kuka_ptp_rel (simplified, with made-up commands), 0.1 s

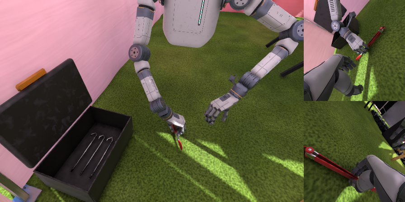R joints 28 7 -69 45 82 -48 -101, 308 30 27, 6 2 -100, -38 92 0, 6, tips 15 32 123, 21 53 125, 3 55 124, -12 62 121, -27 52 109. L joints -2 68 -49 110 58 -17 -42, 298 208 158, 25 8 -97, -35 94 -1, 57, tips 15 -10 124, 21 -83 125, 4 -83 126, -12 -83 122, -28 -85 109. Torso joints 19. Camera 905 53 760, -72 -19 -67, -26 96 1

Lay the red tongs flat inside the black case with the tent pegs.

R: PTP_REL {A1 -0.88, A2 2.32, A3 -0.78, A4 4.13, A5 -1.44, A6 2.33, A7 5.19}
R: GRIP(0.0)
R: SET_thumb({thumb_x 0.0, thumb_y 1.7, thumb_z -0.8})
R: SET_index({index_x 0.2, index_y -1.4, index_z -0.6})
R: SET_middle({middle_x 0.2, middle_y -1.3, middle_z -0.5})
R: SET_ring({ring_x 0.0, ring_y -1.5, ring_z 0.0})
L: GRIP(57.3)
